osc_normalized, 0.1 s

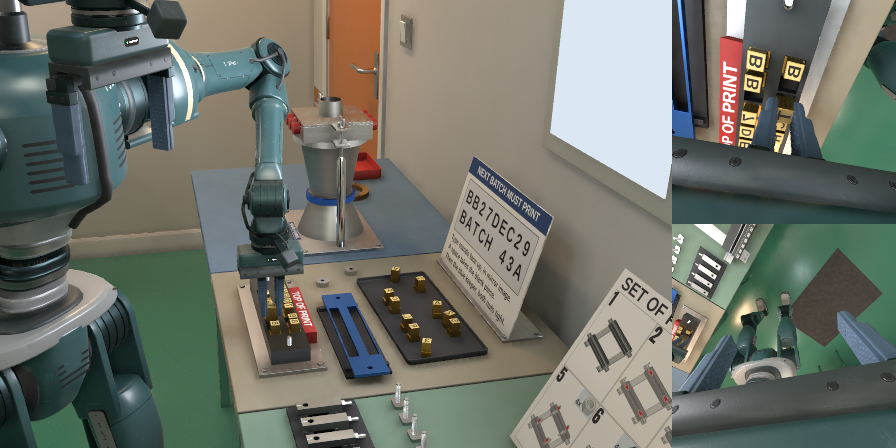R 370 -192 520, 0 0 -100, 0 -100 0, 110. L 196 338 60, 0 0 -100, -76 -65 0, 15. Base. Camera 887 -752 749, -42 82 -38, 89 46 0

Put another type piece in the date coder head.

[0.000, 0.000, 0.000, 0.000, 0.000, 0.000, -1.00, 0.000, 0.000, -0.017, 0.000, 0.000, 0.000, 1.00, 0.000, 0.000, 0.000]
